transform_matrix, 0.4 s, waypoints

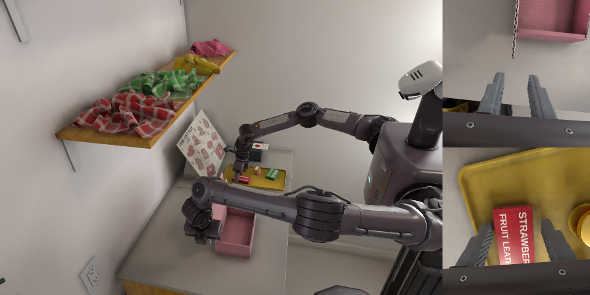R 652 -363 23, 16 -3 -99, -15 -99 0, 59. L 650 186 176, 0 -31 -95, -100 -2 1, 28. Base. Camera 433 752 911, 22 -82 -53, -97 -23 -5
right matrix: 0.977 -0.148 0.156 0.652 -0.145 -0.989 -0.026 -0.363 0.158 0.003 -0.987 0.023; gripper: 0.059
left matrix: 0.026 -1.000 -0.002 0.650 -0.952 -0.024 -0.307 0.186 0.306 0.010 -0.952 0.176; gripper: 0.028
base: 0.000 0.000 0.000

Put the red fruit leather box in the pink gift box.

right matrix: 0.976 -0.147 0.158 0.652 -0.145 -0.989 -0.026 -0.363 0.160 0.002 -0.987 0.021
left matrix: 0.026 -1.000 -0.003 0.650 -0.952 -0.024 -0.306 0.186 0.306 0.011 -0.952 0.176
